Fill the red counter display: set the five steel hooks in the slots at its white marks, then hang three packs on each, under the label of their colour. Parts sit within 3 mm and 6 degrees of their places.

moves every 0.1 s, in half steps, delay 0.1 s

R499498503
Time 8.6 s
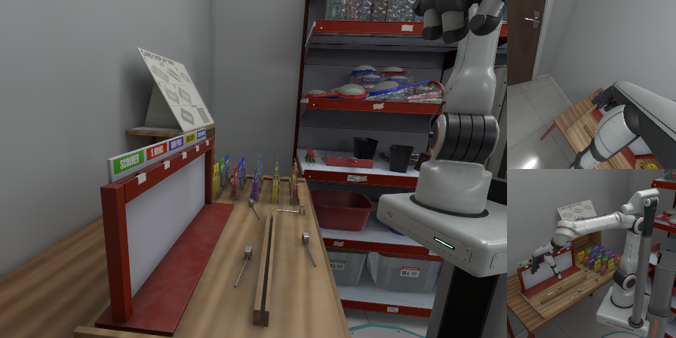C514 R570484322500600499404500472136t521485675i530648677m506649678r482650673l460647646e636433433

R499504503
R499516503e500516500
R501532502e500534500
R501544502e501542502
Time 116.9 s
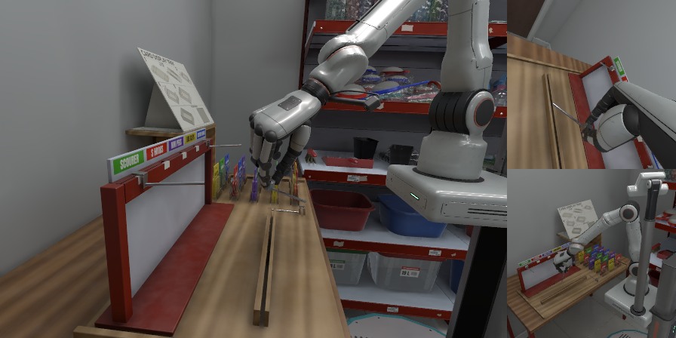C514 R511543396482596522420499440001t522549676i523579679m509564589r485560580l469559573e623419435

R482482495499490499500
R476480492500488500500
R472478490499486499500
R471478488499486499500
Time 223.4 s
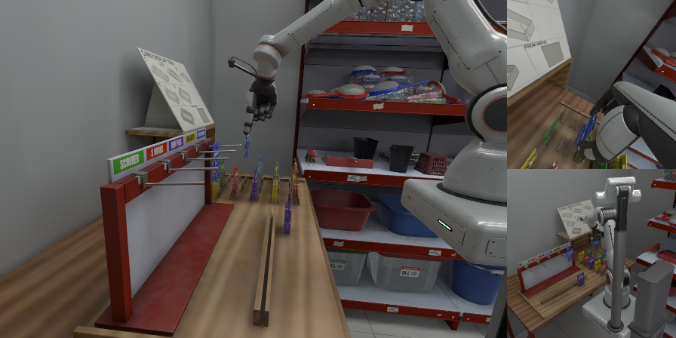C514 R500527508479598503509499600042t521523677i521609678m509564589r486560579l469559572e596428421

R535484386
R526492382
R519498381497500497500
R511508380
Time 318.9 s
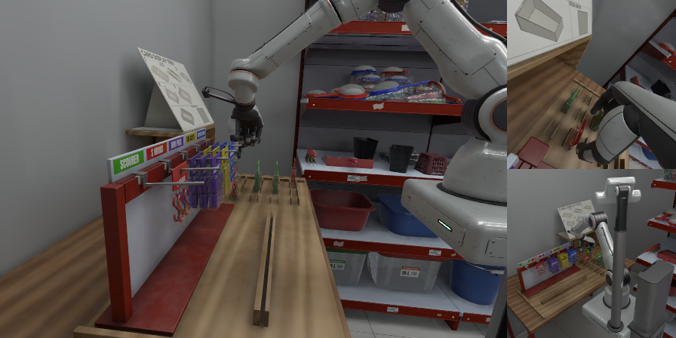C514 R489551490493600501510500600049t522518677i521614678m509562605r486558594l470556584e579439421

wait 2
R503508500
R501518501
R501530501
R500534500
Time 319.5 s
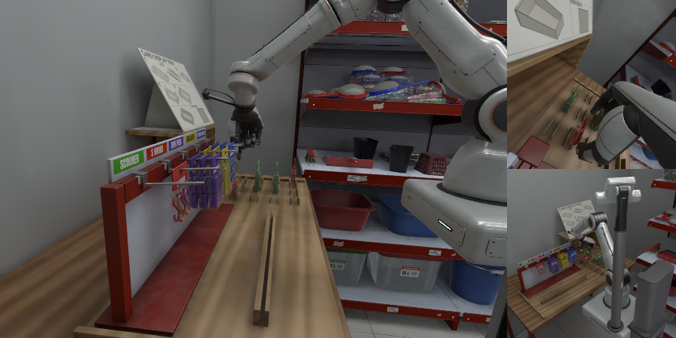C514 R489554490493600501510500600049t522518677i521614678m509562605r486558594l470556584e577441422

R501528499
R503520500
R503508500
hold
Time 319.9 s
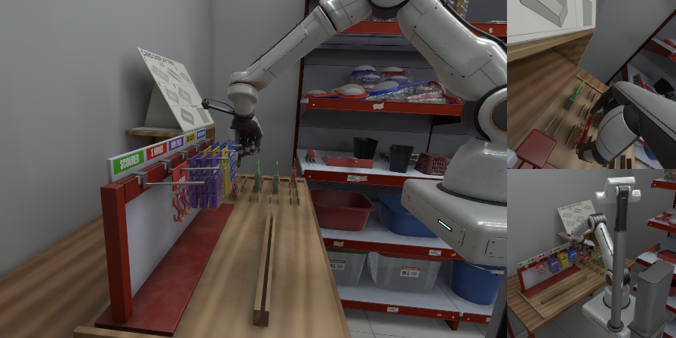C514 R489560490493600501510500600049t522518677i521614678m509562605r486558594l470556584e575443422

hold
Rt500503500i500497500
R501498499t500505500i500495500
Rt500505500i500495500
Rt500505500i500495500
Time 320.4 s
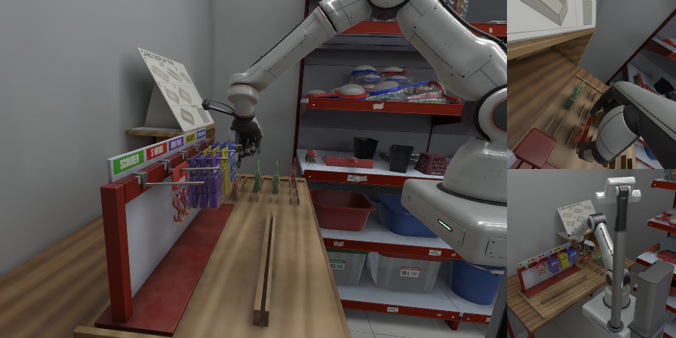C514 R489560490493600501510500600043t522522677i521611678m509562605r486558594l470556584e575442422

Rt500501500i500498500
Rt500505499i501494499m500500498r500500498l500500499
Rt500509499i501491499m500499495r500500496l501500496
Rt500510499i501490499r500500496l501501496
Rt501511499i501489499m500500495r500500496l501501496
Rt501511499m500500495r500500496l501501496
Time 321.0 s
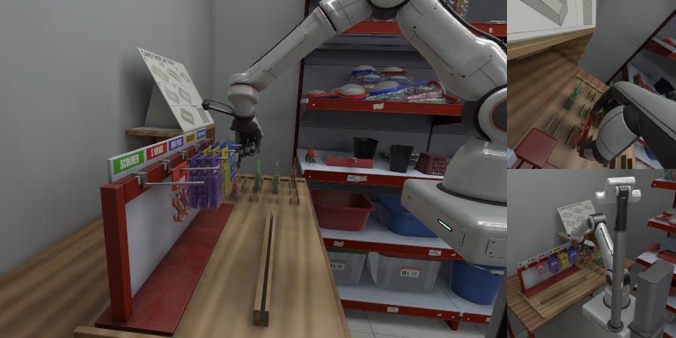C514 R489561490493600501510500600041t521522677i522609678m509561601r486557590l470556581e575442422

R501496499r500501496
R501488499m500500496r500501496l500501497
R501478499m500500496r500501496l500501497
R507464496
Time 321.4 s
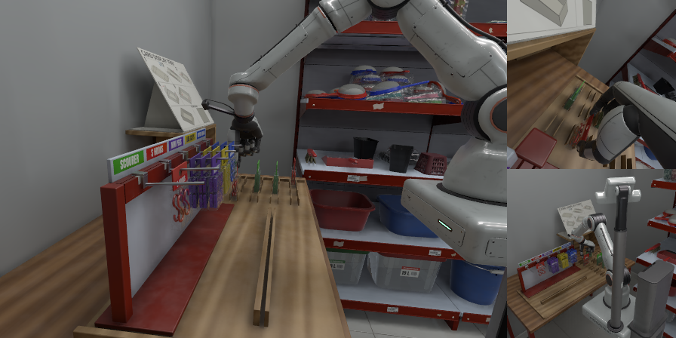C514 R489558490493600501510500600041t522522677i522609678m509561594r486558584l470558576e576442422

R515452489m500501496r499501496l500501497
R531452472
R545454451
R556460428m500502498r500502498l500501499
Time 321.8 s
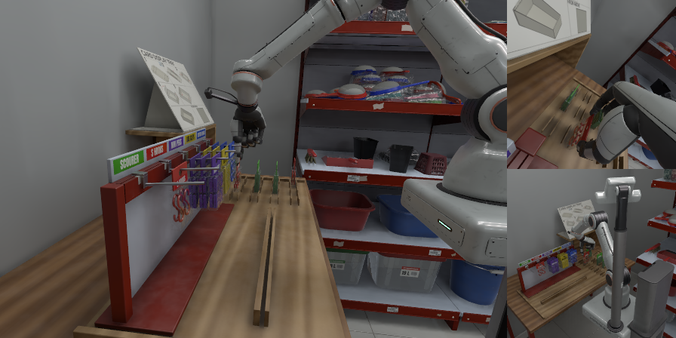C514 R493550485493600501510500600042t522522677i522609678m509562591r486559581l469559573e584434417

R562466410
R557472398
R548474392
R536478387
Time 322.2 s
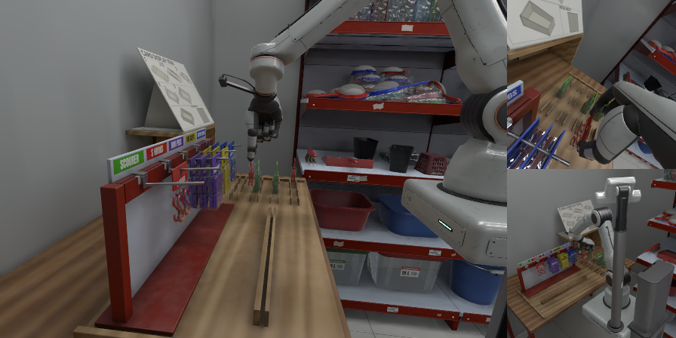C514 R505543465492600502510499600043t522522677i522609678m509564589r486560580l469560573e598424407

R528480384
R518482382
R511482380
R502484380
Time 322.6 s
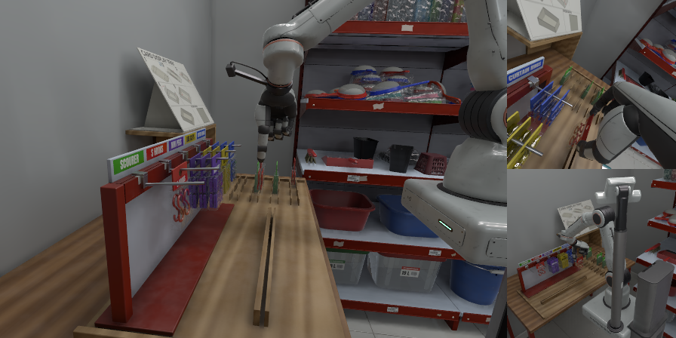C514 R511538440492600502510499599043t522522677i522609678m509564589r486560580l469560573e605421399

R495486378497500497500
R488486382
R481486380
R475488383496500498500
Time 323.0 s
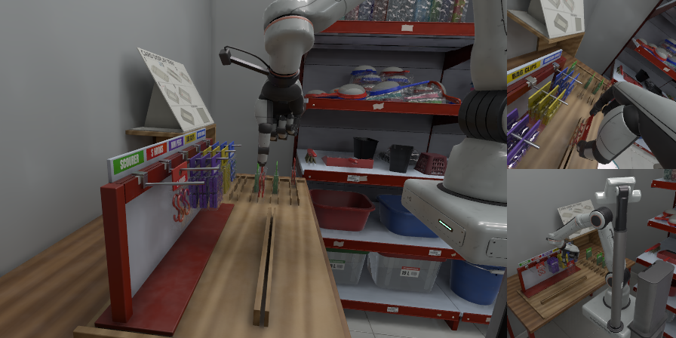C514 R508535410493600502510498599043t522522677i522609678m509564589r486560580l469560573e603422392

R469490385
R461490390497500500500
R453490394
R451494415
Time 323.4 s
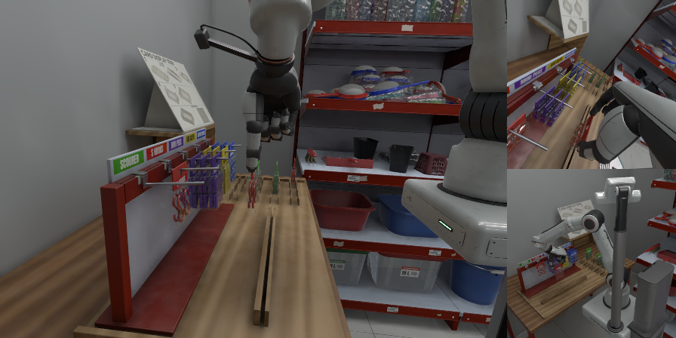C514 R502532388493600502511498599043t522522677i522609678m509564589r486560580l469560573e594427384

R454496439
R463498468
R477498489
R490498501
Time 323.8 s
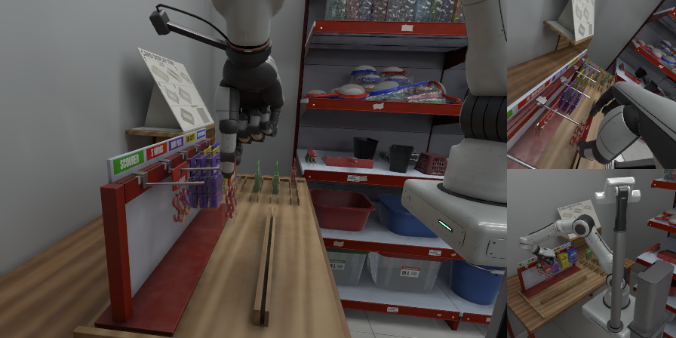C514 R492532377494600502511499599043t522522677i522609678m509564589r486560580l469560573e587432379

R499498501
R501498501499500501500
hold
hold
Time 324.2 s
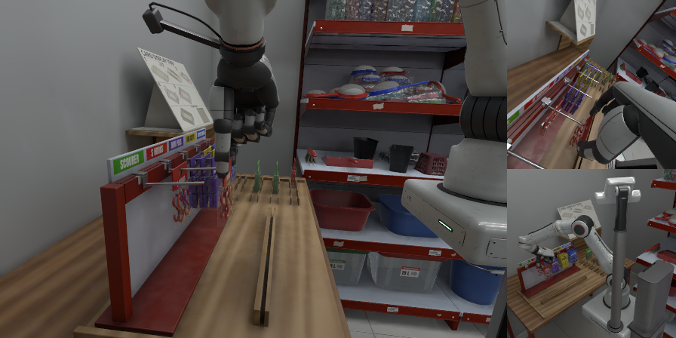C514 R491532377493600501511500599043t522522677i522609678m509564589r486560580l469560573e586433379

hold
hold
R504498504
hold
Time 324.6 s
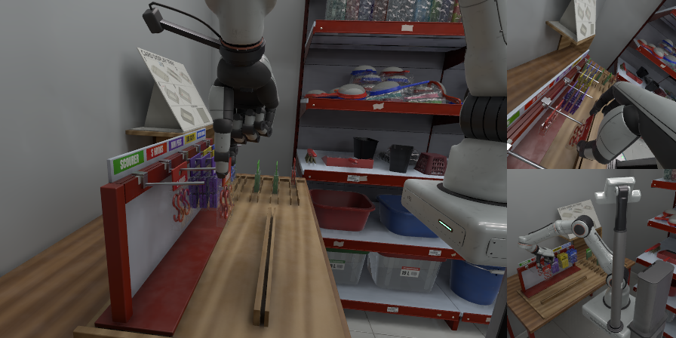C514 R492532377493600501511500599043t522522677i522609678m509564589r486560580l469560573e587432379

hold
hold
R497498503
R490498504500502500500
R481500503
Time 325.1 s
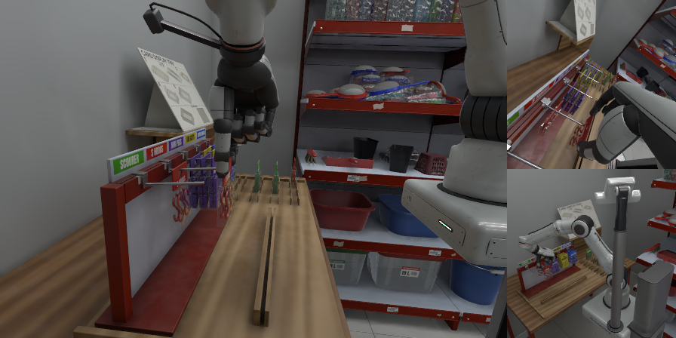C514 R491532377493600501511500599043t522522677i522609678m509564589r486560580l469560573e585433379

R474500504
R468500507499500501500t502511499i500490499
R463500506
R459502505
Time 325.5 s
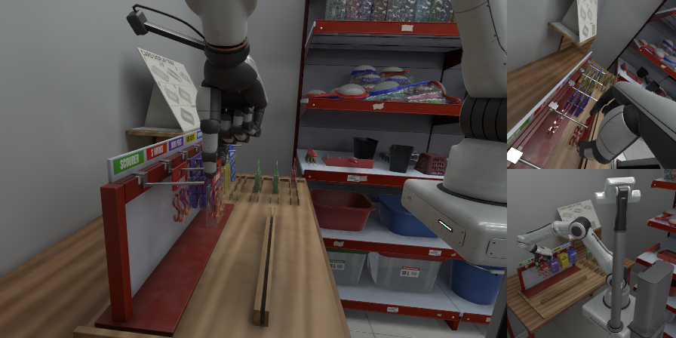C514 R484532378493600501512500599043t522522677i521609678m509564589r486560580l469560573e580437378

R459504505
R467506505
R478506506
R490504504
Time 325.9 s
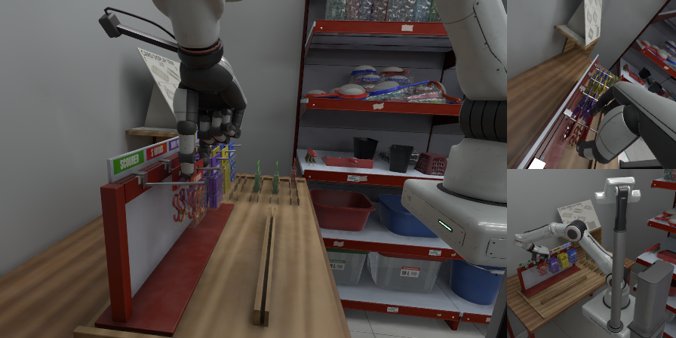C514 R475534378493600501512500599043t523523677i521609678m509564589r486560580l469560573e574443377

R497502503
hold
R503500500t499511499
hold
